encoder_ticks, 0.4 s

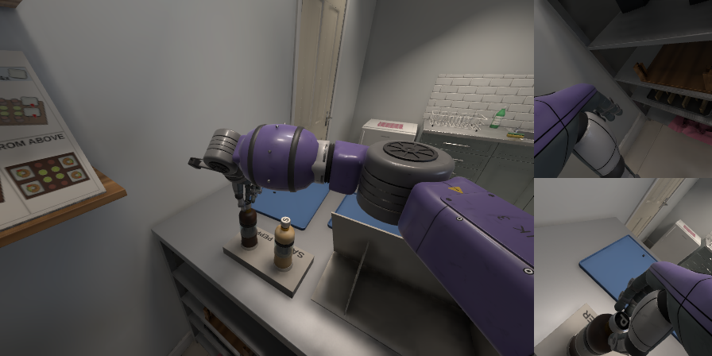R joints 108 9 -93 73 57 -89 91, 594 3 1099, 0 -1 -100, 90 -43 0, 29, tips 14 25 124, 24 69 125, 7 70 126, -10 42 59. L joints -7 5 -7 91 -22 -37 40, 303 200 654, 0 -1 -100, -96 -30 0, 96, tips 15 12 123, 21 -106 124, 4 -106 125, -13 -107 122. Torso joints 508. Base. Head -6 29. Camera 130 -9 1430, 87 -9 -48, -10 -100 0
3282,2147,987,2882,2698,1033,3079,29,14,25,124,24,69,125,7,70,126,-10,42,59,1970,2107,1969,3081,1798,1630,2506,96,15,12,123,21,-106,124,4,-106,125,-13,-107,122,508,0,0,2048,1983,2373

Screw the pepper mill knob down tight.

3261,2306,1022,2970,2842,1365,2479,30,14,24,124,24,69,125,7,69,126,-10,41,65,1970,2107,1969,3084,1799,1628,2506,96,15,12,123,21,-106,124,4,-106,125,-13,-107,122,507,0,0,2048,1985,2372
